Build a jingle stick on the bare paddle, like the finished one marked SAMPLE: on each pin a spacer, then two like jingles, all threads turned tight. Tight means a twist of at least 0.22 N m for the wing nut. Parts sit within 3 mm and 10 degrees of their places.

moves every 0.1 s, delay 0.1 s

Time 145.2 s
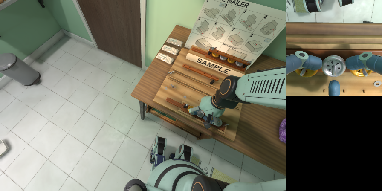C566 R571638293500600500447500585039t500472632i524513633m476514632e558504246

R505488508500503500500i496498500
R512489520500506500500t500504500i496498500m504497500
R520495534500511500500t500503500i496498500m504498500
R526500543500514500500t500500499i499500500m501500500
R528501546500515500500t500501499i497498499m503498499
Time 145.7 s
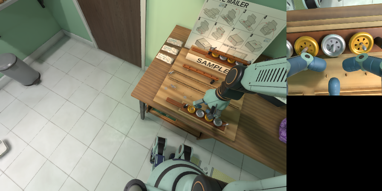C566 R578634305500600500459500591026t500479633i518510633m482510633e561506253

R528501546500515499500t500499500i499500500m500499500
R527501546501515499500t500501499i497498498m503498498
R527502545501515499500t500500501i500500501m500500501
R527501544501514499500t500501500i499499500m502499500
R522501537501512500500t500503499i496498498m504498498
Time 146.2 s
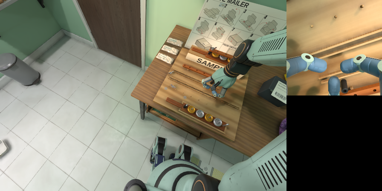C566 R593635330500600499486501599023t500479632i516509632m484509632e570517270

R517501527501509500500t500501500i501500500m500501500
R510500516501505499500m498501501
R503500506
Ri501501501
R500500500500500500500
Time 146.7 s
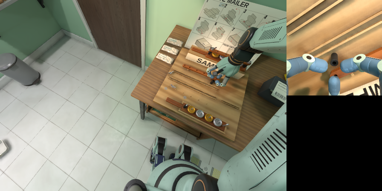C566 R599635340500600500498500600022t500481632i517509632m483509632e572521275

R500500500
hold
R500504500
R500510500
R500512500500499500500
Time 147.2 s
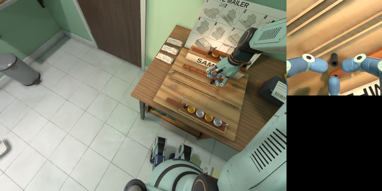C566 R599636340500600500498500600023t500480632i517510633m483509632e572521276

R500511500t500502500i498499500m502499500
R500509500t500505500i496497500m504498500
R500505500i496497500m504498500
R500502500t500504500i496497500m504498500
Rt500504500i495498500m504498500
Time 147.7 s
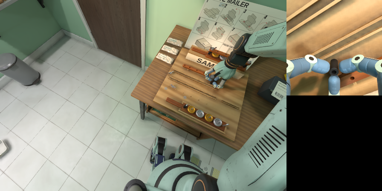C566 R599641340500600500497500600014t500485632i513507633m487508633e573524278

Rt500504500i495498500m504498500
Rt500500499i498499499m502499499
Rt500501498i496498496m504498496
R500495497t500503497i495497495m506497495
R500487492500498500500t500503498m505497496
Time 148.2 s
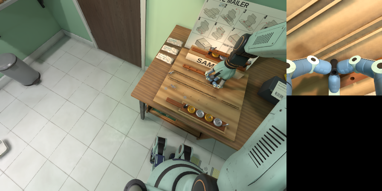C566 R599641340500600500497500600010t500486632i511506632m489507632e573523277

R499485479500495500500
R499487465500491500500
R499489456500489500500
R499490452500489500500
R498491450499488500500
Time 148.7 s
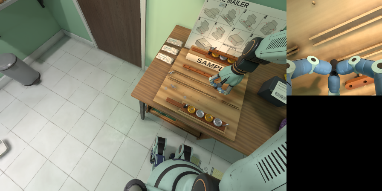C566 R599634323500600501482499598010t500487632i511506632m489506632e569512263

R498491450499487501500
R499491450499488501500
R499491450499488500500
R499491451499488500500
R499491452499488500500
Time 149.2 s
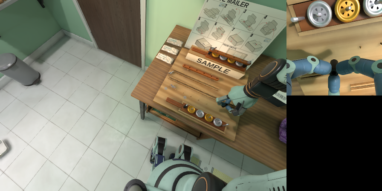C566 R598629298500600501462499592010t500487632i511506632m489506632e563505248

R499492459499490500500
R499494470499493500500
R499497483499496500500
R500499494
hold
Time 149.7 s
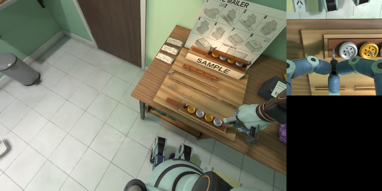C566 R598626280500600501448499585010t500487632i511506632m489506632e555501236

R500500500499500500500
R500500500
hold
R500502500
R500504500i497497498
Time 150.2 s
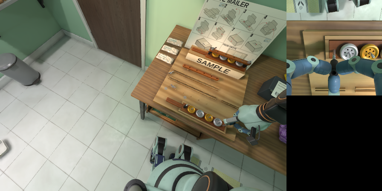C566 R598626279500600500448500585010t500487632i511506632m489506632e555501236

R501505500
R501506500
R500506499
R499505500
R500505500
